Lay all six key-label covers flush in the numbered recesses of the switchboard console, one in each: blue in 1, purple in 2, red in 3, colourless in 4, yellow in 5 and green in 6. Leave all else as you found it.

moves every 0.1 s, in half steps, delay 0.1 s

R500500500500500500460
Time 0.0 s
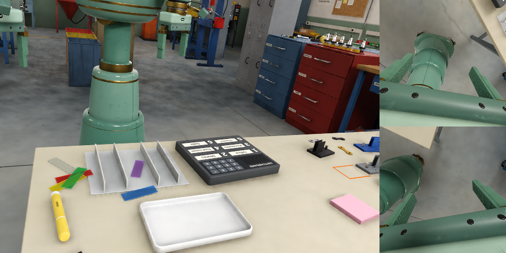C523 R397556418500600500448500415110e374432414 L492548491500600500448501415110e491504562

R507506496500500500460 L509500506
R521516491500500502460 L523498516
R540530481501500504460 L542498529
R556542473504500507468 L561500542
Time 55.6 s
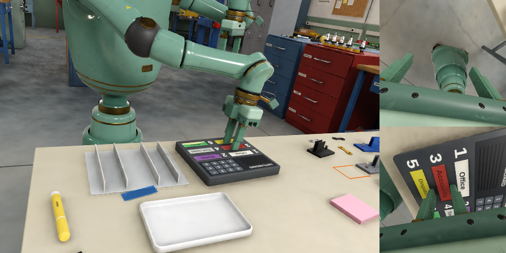C523 R542594438489599496546501411029e477529436 L542548525500600500448500415110e556519590

hold
R500494502
R497486497500500500497
R479476476502500499500
R459474452505500497500
R437484430509498490500
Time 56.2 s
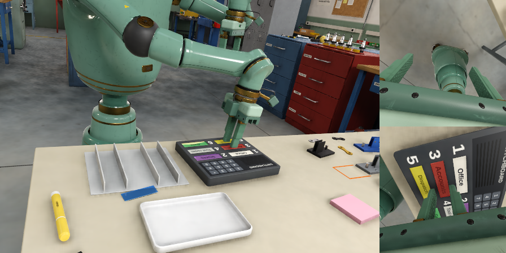C523 R540591436489599496546502411026e474529433 L542548525500600500448500414110e556519590

R423494412514496485500
R417498405517494484500
R415498404517494484500
R417498406517494484500
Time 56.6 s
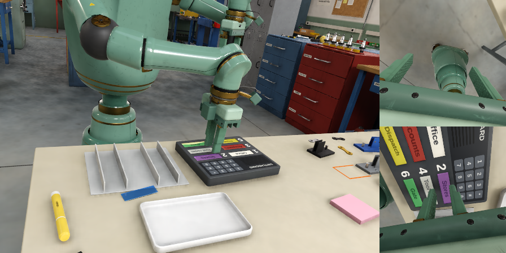C523 R525589417499600505549505413026e453531416 L542548525500600500448500414110e556519590

R417498406517494484500
R420498409514496485500
R423498412514496485500
R432500425511496488500
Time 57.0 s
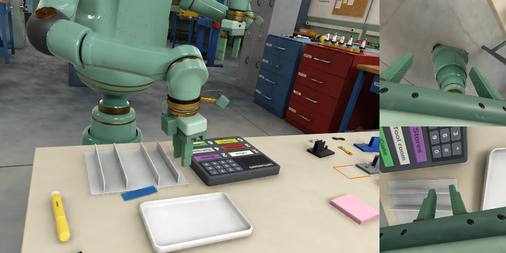C523 R506589397511598517553508416026e431529408 L542548525500600500448500415110e556519590

R445504439508498492500
R463508458
R479510476
R488506489
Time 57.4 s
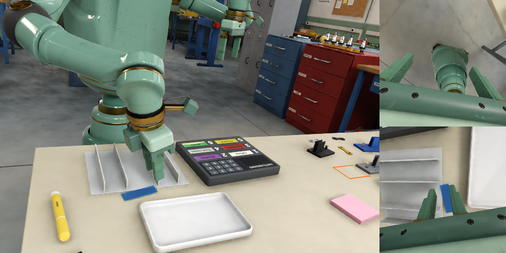C523 R494590383518595524555510417026e422528407 L542548525500600500448500415110e556519590

R497502497500500500500
hold
hold
hold
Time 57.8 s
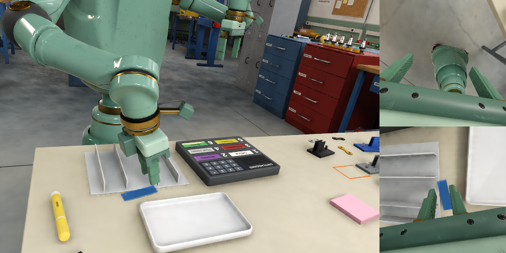C523 R493591381518595524556510417026e422528407 L542548525500600500448500415110e556519590

hold
R500498502
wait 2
R502516507
R505532512
R505536512
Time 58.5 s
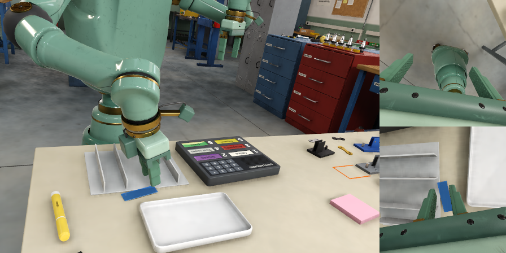C523 R493593383518595524556510418026e423529407 L542548525501600500448500414110e556519590

R504534509
R504522507
R503512505
hold
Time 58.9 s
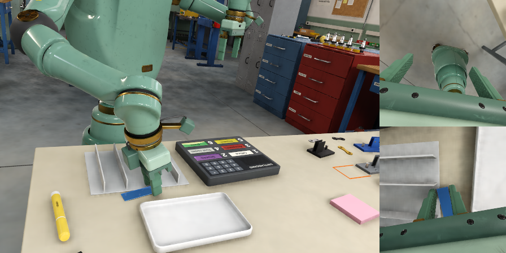C523 R495600384518595524556510417026e424532409 L542548525500600500448500414110e556519590

hold
R498502501
R498502501500500500490
hold
hold
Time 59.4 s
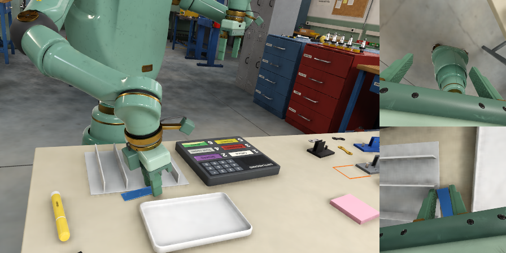C523 R495600384518596523555510417021e424532409 L542548525500600500448500414110e556519590

hold
R500502502500500500494
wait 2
R498492501
R498480501
R500464500
R503456503
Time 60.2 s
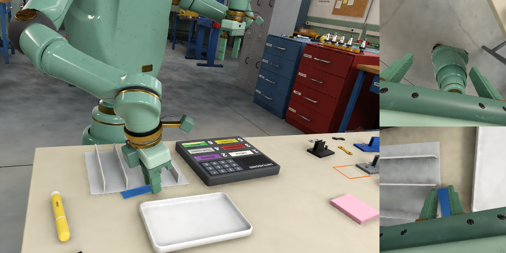C523 R494598384518596523555510417021e423531408 L542548525500600500448500415110e556519590

R524458520
R551468542502502499500
R577482563501504496500
R596492578501506494500
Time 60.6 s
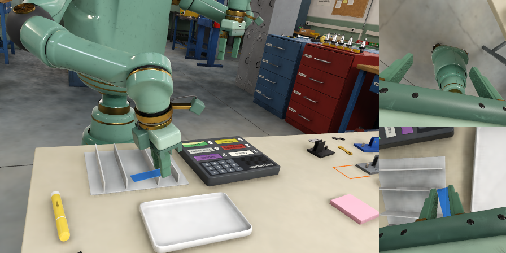C523 R500590389518595524555510417021e425529407 L542548525501600500448500414110e556519590

R602498584501506494500
R602498584502508492500
R604498584502508492500
R602498584500508492500
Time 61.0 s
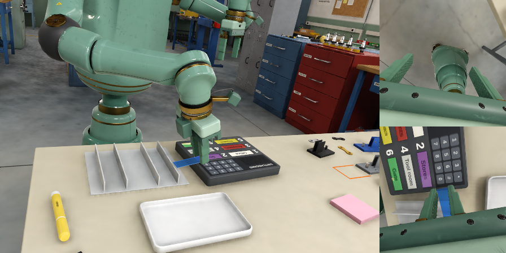C523 R522589407524594524551509414021e439533412 L542548525501600500448500415110e557519590

R601498581500508492500
R594498578500506492500
R580498566500506494500
R567500554499504496500
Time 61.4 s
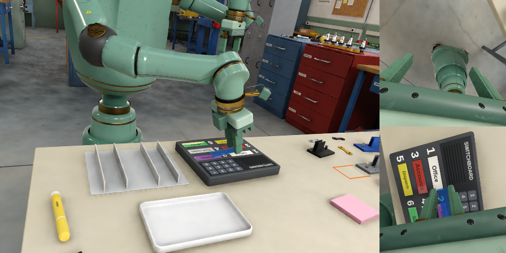C523 R545589425530593523547507412021e456535421 L542548525501600500448500414110e557519590

R546502537501502496500
R527504523500502498500
R512502509
hold
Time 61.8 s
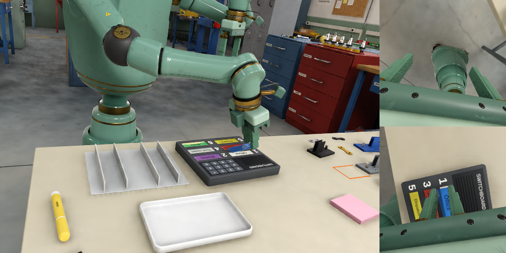C523 R556589434532592523545507411021e466535429 L542548525501600500448500415110e556519590

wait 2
R498500500
hold
R498500500
hold
R498500500
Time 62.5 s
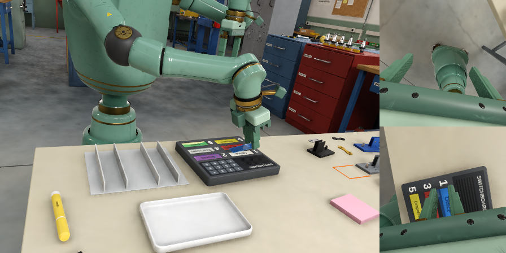C523 R556590434532592523545506411021e466535429 L542548525500600500448500414110e556519590

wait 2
R498506500
R498512500
R500512500
R500508500
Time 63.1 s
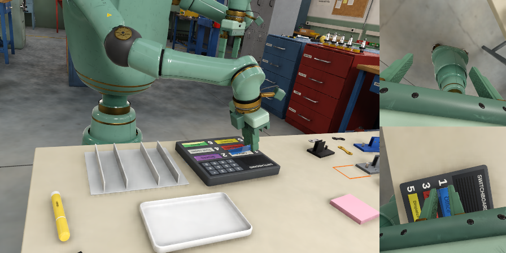C523 R556591434532592523545506411021e466535429 L542548525500600500448500415110e556519590

R499504498
R497502497
R497502495
R497502495498500500500
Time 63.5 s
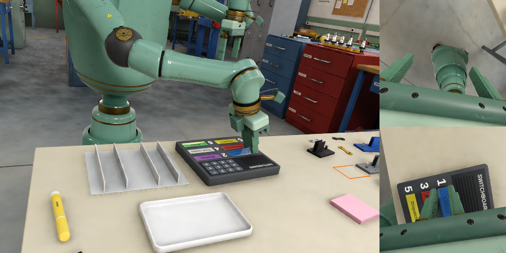C523 R556592433532592523545506411021e466535430 L542548525500600500448500415110e556519590

R497504497494500500500
R496504499489500501500
R498504500491500502500
R498502500495500503510
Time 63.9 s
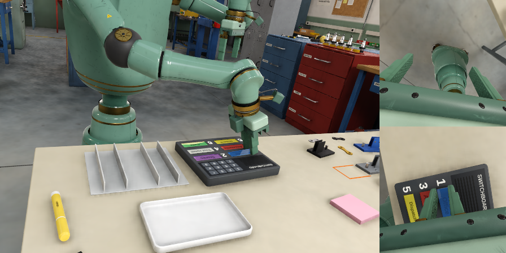C523 R556593433532593519545502411021e466536429 L542548525500600500448500414110e556519590

R498500500498500501508
hold
hold
hold
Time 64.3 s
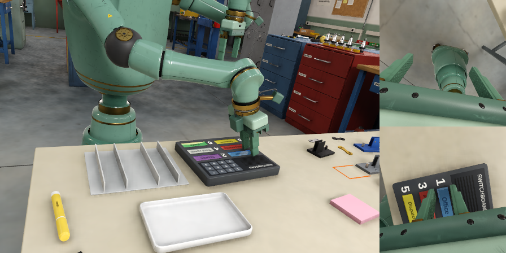C523 R556594433531594517545501411029e466536430 L542548525500600500448500415110e556519590

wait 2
R500494502
R498482501
R488458497
R473436493
R449418489
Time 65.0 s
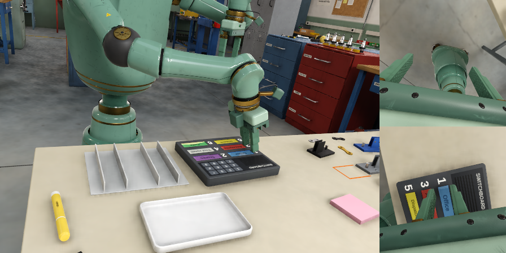C523 R555589433531594516545501410029e465535427 L542548525500600500448500415110e556519590

R432412485502500500500
R430420484
R441434487
R459452492
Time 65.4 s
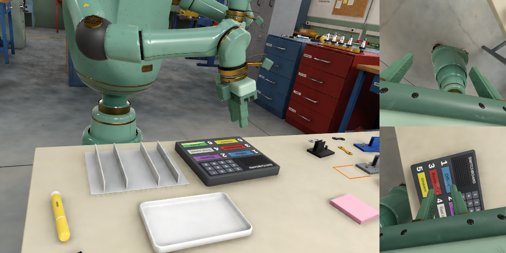C523 R542571429532593516544500410029e452530416 L542548525500600500448500415110e556519590

R473468493
R486482497
hold
hold
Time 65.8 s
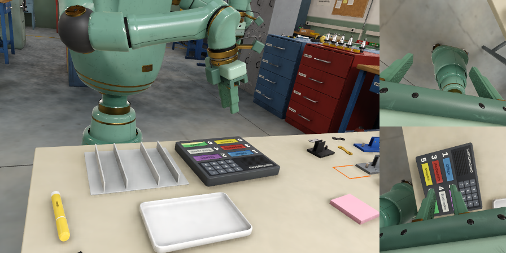C523 R535564428532593517544501410029e447527411 L542548525500600500448500414110e556519590

hold
hold
hold
R500498502
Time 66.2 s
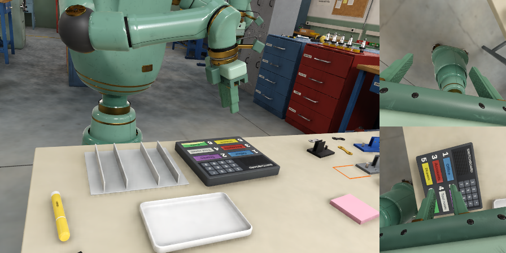C523 R535564428531593517545501410029e447527411 L542548525500600500448500415110e556519590

hold
hold
hold
hold
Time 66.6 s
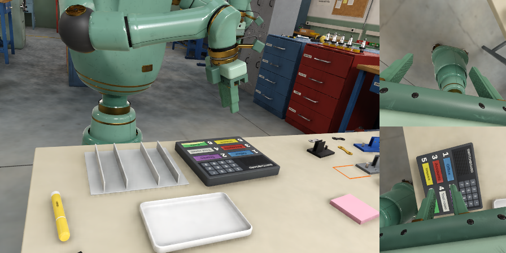C523 R535564428531593517545501411029e447527411 L542548525500600500448500415110e556519590

done
